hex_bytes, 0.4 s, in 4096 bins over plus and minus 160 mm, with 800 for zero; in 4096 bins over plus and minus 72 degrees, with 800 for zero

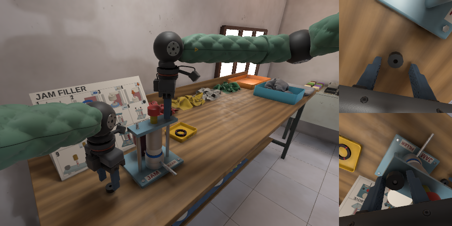R -2 241 530, 0 100 1, -8 1 -100, 39. L -174 399 375, 0 100 0, 83 0 -55, 50. Base. Camera 443, 1 42 91, 100 -2 0

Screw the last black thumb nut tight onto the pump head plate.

8058017FE7FD7FF2B9A548008008008008008008C2800800800
